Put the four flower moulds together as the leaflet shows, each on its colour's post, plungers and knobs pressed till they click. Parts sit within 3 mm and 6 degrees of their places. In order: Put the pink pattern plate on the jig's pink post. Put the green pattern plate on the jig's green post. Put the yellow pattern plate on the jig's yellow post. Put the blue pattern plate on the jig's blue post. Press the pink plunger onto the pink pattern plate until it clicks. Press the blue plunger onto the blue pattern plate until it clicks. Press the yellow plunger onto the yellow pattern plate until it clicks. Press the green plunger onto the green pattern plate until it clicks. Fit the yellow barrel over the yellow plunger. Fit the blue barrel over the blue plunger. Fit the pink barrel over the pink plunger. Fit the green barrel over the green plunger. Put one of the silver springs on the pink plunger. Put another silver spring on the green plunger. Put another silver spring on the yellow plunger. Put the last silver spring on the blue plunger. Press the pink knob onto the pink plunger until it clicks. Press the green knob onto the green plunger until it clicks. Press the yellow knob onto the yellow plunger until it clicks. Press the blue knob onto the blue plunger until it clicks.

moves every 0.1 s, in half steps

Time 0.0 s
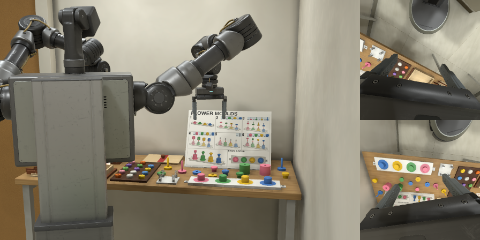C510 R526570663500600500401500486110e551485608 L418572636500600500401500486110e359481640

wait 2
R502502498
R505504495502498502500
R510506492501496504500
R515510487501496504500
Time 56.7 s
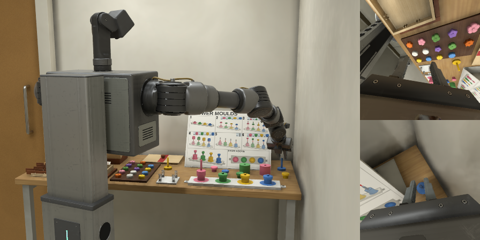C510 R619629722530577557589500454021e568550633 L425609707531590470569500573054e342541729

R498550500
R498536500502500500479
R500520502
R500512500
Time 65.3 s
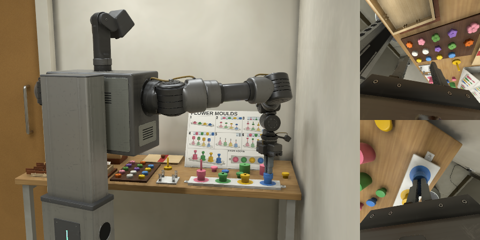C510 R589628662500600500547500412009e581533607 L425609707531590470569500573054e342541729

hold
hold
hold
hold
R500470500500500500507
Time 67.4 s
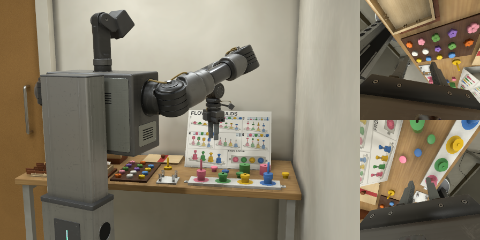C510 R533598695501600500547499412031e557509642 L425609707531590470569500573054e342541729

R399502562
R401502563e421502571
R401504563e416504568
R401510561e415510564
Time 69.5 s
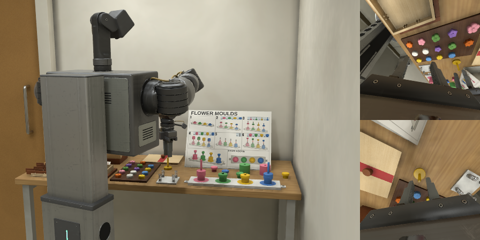C510 R481628728500600500547500412031e505533676 L425609707531590470569500573054e342541729

R502564502
R502556500
R500542500
R500528500500500500469
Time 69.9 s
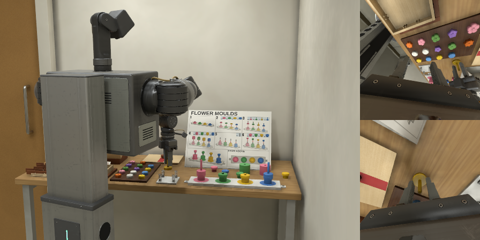C510 R481638728500600500547500412031e503542676 L425609707531590470569500573054e342541729

R500516500
R500508500
hold
hold
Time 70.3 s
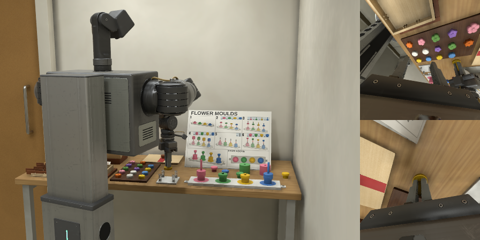C510 R481640728500600499547499412008e502543676 L425609707531590470569500573054e342541729

hold
hold
hold
R503472497
R510442492
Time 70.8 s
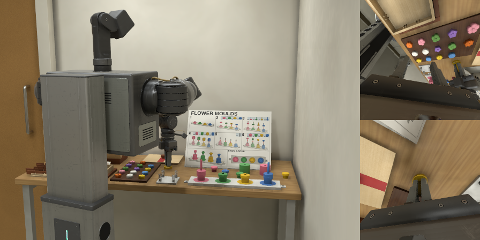C510 R481637728500600500547500412008e503542676 L425609707531590470569500573054e342541729

R534422477
R559426455
R580442440500500502500
R590460431
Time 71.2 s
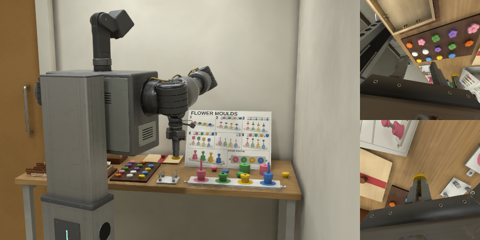C510 R493624719500600500547500412008e520531672 L425609707531590470569500573054e342541729

R595474428
R595482428
R595488428e597476437
R595492428
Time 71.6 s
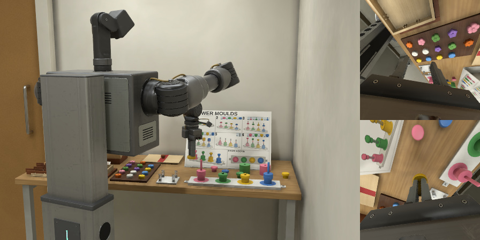C510 R512620706500600500547500412008e541526661 L425609707531590470569500573054e342541729

R598496425
R598498427
R598500427
R595500428
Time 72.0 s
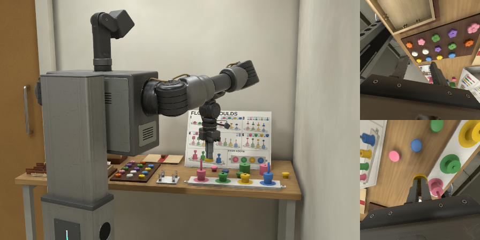C510 R531620691499600500547500412008e558524646 L425609707531590470569500573054e342541729

R595502428e565490416
R598502427
R595502430
R593502430
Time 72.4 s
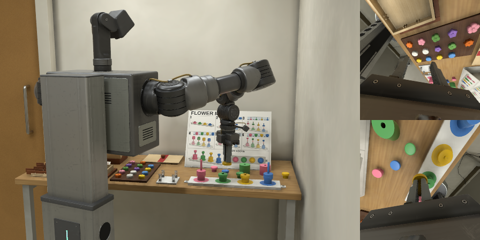C510 R547620679499600500547500412008e570523630 L425609707531590470569500573054e342541729

R583502438
R573502444
R558504457
R546508467
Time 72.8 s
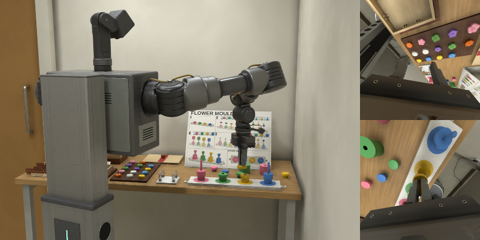C510 R563621668499600500547500412008e577524616 L425609707531590470569500573054e342541729

R527514481
R512518492
R500514500
hold
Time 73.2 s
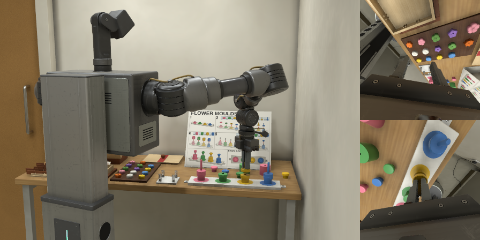C510 R565624666499600500547500412008e578526614 L425609707531590470569500573054e342541729

hold
hold
hold
R498508500
R496514499
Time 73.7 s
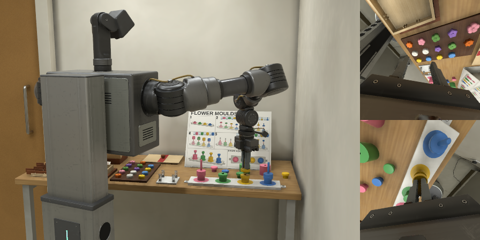C510 R565624666499600500547500412008e578526614 L425609707531590470569500573054e342541729

R496520499e499504506
R498518500
R500512500
hold
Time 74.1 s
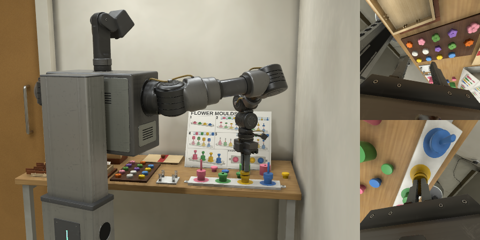C510 R565627666500600500547500412008e578527615 L425609707531590470569500573054e342541729

hold
hold
R500500500
R500492500
R500486500
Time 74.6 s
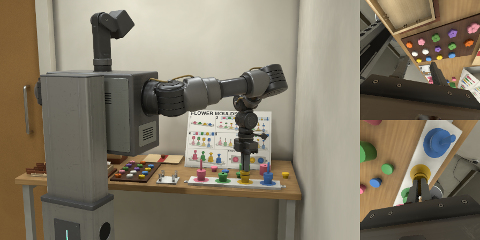C510 R565626666499600500547500412008e578527615 L425609707531590470569500573054e342541729

R500482498
R498484498
hold
R500496500
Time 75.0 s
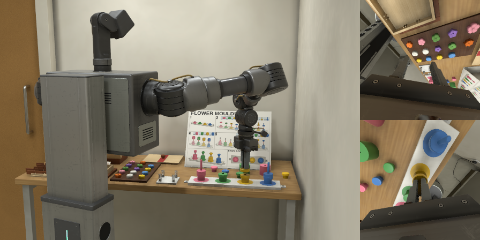C510 R565624666500600500547500412008e578525614 L425609707531590470569500573054e342541729

hold
hold
hold
R500508500
R500518500
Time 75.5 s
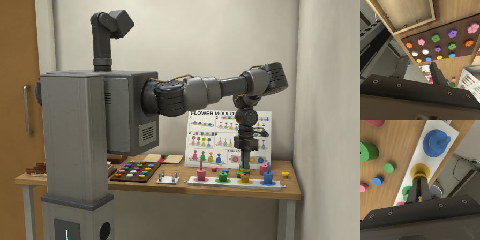C510 R565624666500600500547500412008e578525614 L425609707531590470569500573054e342541729

R502522500
R502520500
R500512500
hold
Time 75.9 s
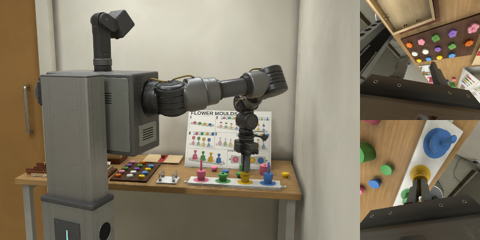C510 R565628666499600500547500412008e578528615 L425609707531590470569500573054e342541729

hold
hold
R500506500
R500514500
R500530500
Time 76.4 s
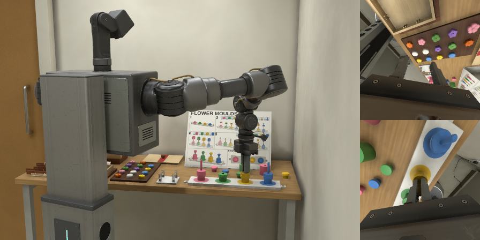C510 R565628666500600500547500412008e578528615 L424609707532590470569500573054e342541729

R500542500
R500544498
hold
R500540498
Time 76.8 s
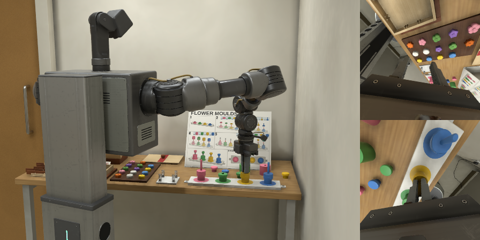C510 R565628666501600500547500412008e578529615 L424609706532590470569500572054e342541729

hold
hold
R500518498
R500500500
R500496500
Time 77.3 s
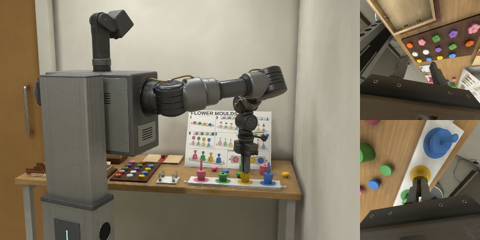C510 R565628666500600500547500412008e578529615 L424609707532590470569500573054e342541729

R500494500
hold
hold
hold
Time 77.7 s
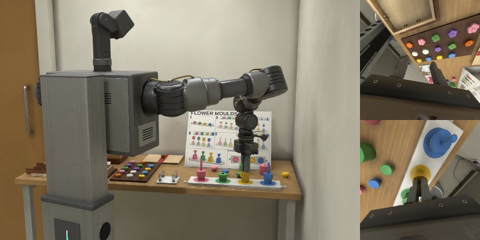C510 R565628666500600500547500412008e578528615 L424609707531590470569500573054e342541729

hold
hold
hold
hold
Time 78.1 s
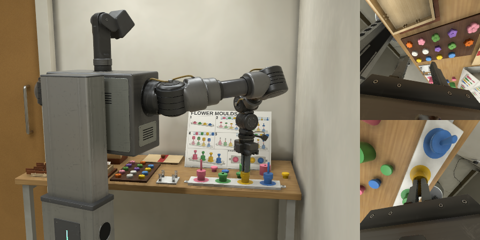C510 R565628666499600500547500412008e578528615 L425609707531590470569500573054e342541729

hold
hold
R500504500
R500506500500500500516
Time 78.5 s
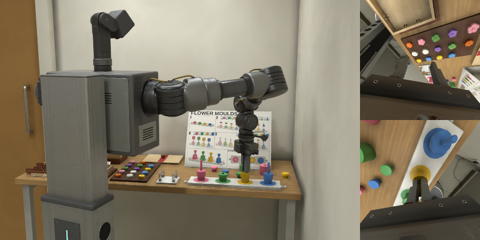C510 R565628666499600500547500412008e578528615 L425609707531590470569500573054e342541729

hold
hold
hold
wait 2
R500480500500500498500
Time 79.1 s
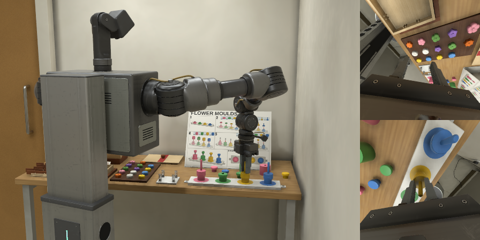C510 R565628666500600500547500412024e578529615 L425609707531590470569500573054e342541729

R500456500e500468490
R500428500e499454484
R498418498e498450481
R498430498500500500500e497460485
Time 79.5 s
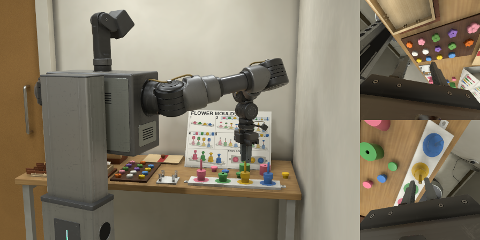C510 R565615666500600500547500412024e578521612 L425609707531590470569500573054e342541729

R500450500
R500476502
R500490500
hold
R500500500
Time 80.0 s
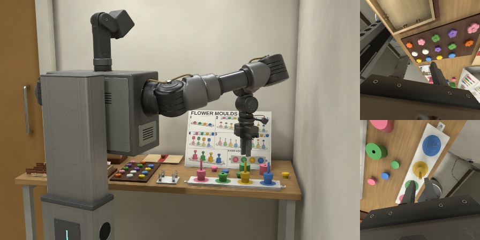C510 R565610666500600500547500412024e577518611 L425609707531590470569500573054e342541729

hold
B500500495
B500500481
R500500498 B500500462
L504500499 B500500446
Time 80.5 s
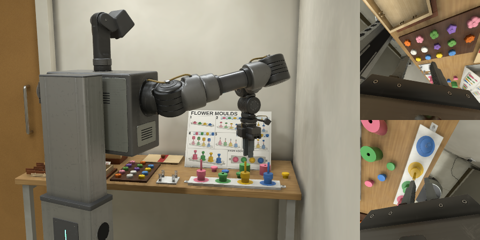C510 R568610659501600500543500410024e578518603 L430609707530590468572500569054e349541733

R505502495 B500500439
L505498497 B500500438
R500500498 B500500446
B500500461
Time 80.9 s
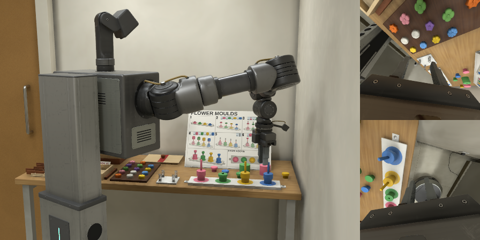C510 R577610635500600500528500404024e577518576 L448609704524590464582501557054e374541744

R498498502 L496500501 B500500481
R497498505 L495502503
hold
hold
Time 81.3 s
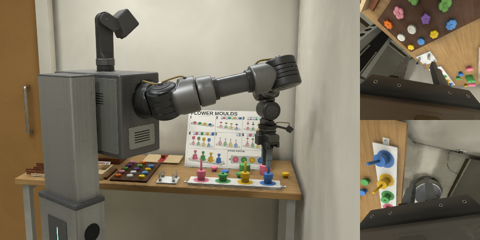C510 R578610627500600500523500403024e576518571 L453609703523590463585500553054e379541745

R500500500
L500498498
hold
hold
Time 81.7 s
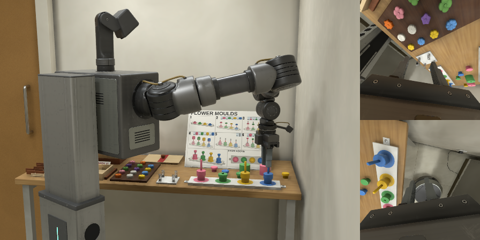C510 R579610627500600500523500403024e576518571 L453609703523590463585500553054e379541745

hold
L482500525502502500476
L466500552
L448500581504502501500
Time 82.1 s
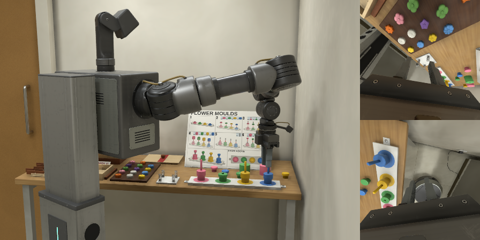C510 R579610627500600500523500403024e576518571 L450609707522590463585500552037e375540745

L437502595504504501500
L431502602503506503500e443474490
L433500602503506503500e453466490
L435498603505504503500e459462491
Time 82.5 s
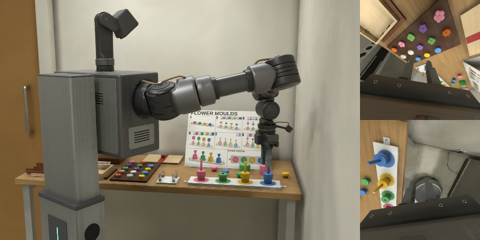C510 R578610628500600500523500403024e576518571 L438609726520591464587500549030e364536743

L433500600505504503500e469458491
L431502602505504503500e481456492
L429500601505504503500e489458494
L426502599505504503500e495470495
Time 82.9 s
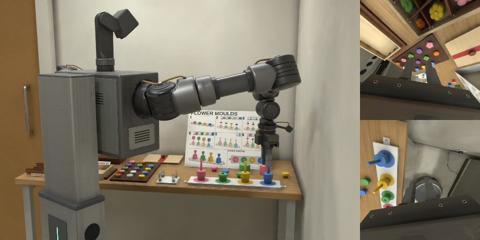C510 R578610627500600500523500403024e576518571 L424609746518593467588500547030e359529741

L423500594505506503500
L416502588505506503500
L411502581505504503500
L402502573505504503500
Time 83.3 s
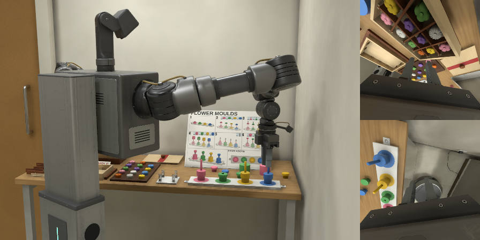C510 R578610628500600500523500403024e576518571 L408610763516594469590500544030e358526741

L396500564505504503500
L389500552505506503500
L386500537505506503500
L383502520505506503500
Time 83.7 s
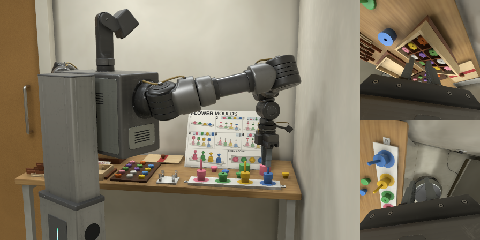C510 R578610628500600500523500403024e576518571 L390610773514595471591499541030e354526740

L378502507505504503500e443496478
L378504494505504503500e440496475
L378506488503504503500e435498470
L381514483503506503500e439508471
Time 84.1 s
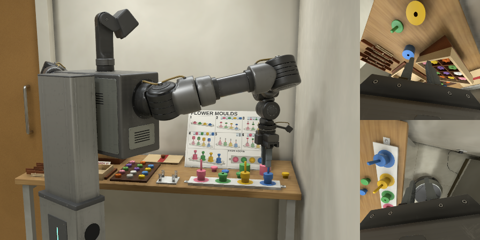C510 R578610628500600500523500403024e576518571 L364610773512596474592499538030e342526735

L385524483505506503500e445514472
L401540487e452526475
L424552492503504503500e466536485
L456554495
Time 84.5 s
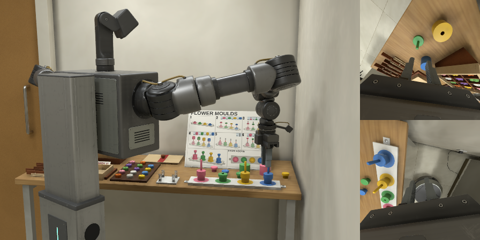C510 R578610627500600500523500403024e576518571 L344617771510597476594499535030e333530730

L482546498
L498524500502500500500
L500508500
hold
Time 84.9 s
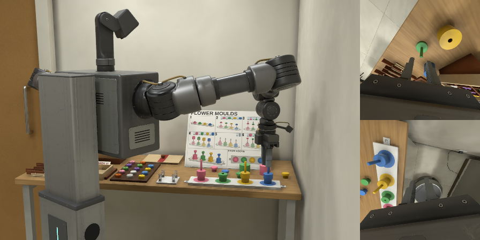C510 R578610628500600500523500403024e576518571 L342623770509597477594500535030e332533730

hold
hold
L504526501
L504550501e513524507
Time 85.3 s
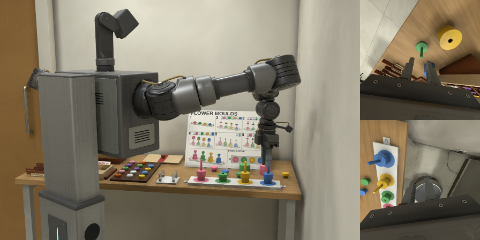C510 R578610628500600500523500403024e576518571 L342624771509597477594500535030e332534730

L502564500e514534509
L500560502e512532509
L500548502e511526506
L500536500500500500470e511518504
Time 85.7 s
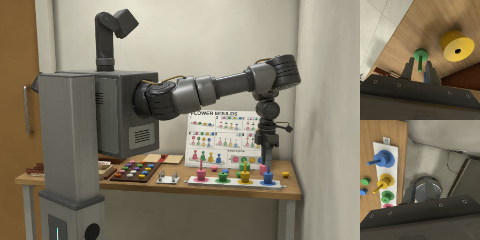C510 R578610628500600500523500403024e576518571 L342636771509597476594500535030e335540732

L500520500e505516503
L500512500e504508501
hold
hold
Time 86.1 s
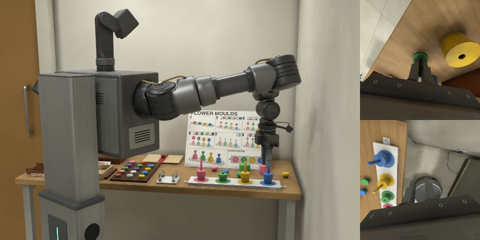C510 R578610628500600500523500403024e576518571 L342639771509597476594500535008e336542732

hold
hold
hold
L500470500
L502438500
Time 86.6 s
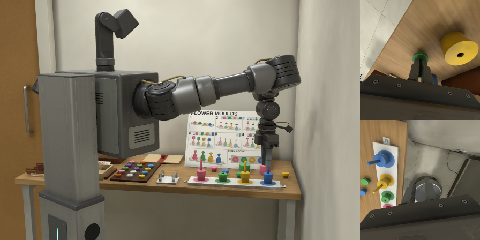C510 R578610628500600500523500403024e576518571 L342638771509597476594500535008e336541732

L507416497
L513412495500498500500
L533420489500496500500
L566440479500494502500
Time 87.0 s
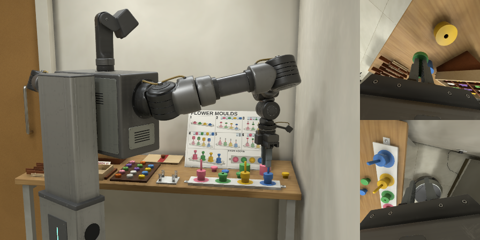C510 R578610627500600500523500403024e576518571 L345621770509597478593499536008e331535729

L595460469498492502500e491468492
L612474465498492500500
L616482464498492498500
L619490462500490498500
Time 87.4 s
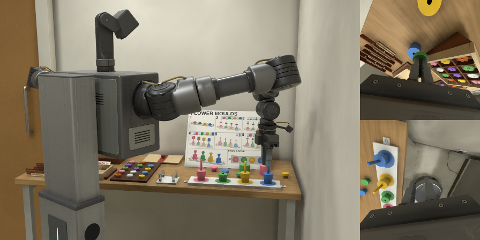C510 R578610627500600500523500403024e576518571 L364615764510597478591500541008e331531728

L619496462500490500500
L619498462498490500500
L619498462498490498500e546480524
L619500462498490498500e551484527
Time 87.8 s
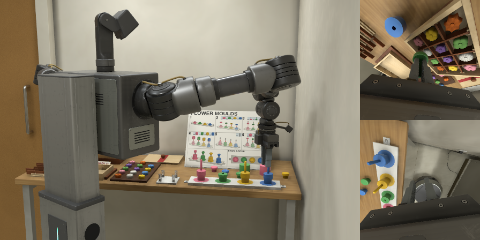C510 R578610628500600500523500403024e576518571 L390614756511597479588500547008e337528732

L619498462500492498500e557488529
L619500460498492498500e565490530
L617502462498490498500e574486528
L617502460498490498500e578490527
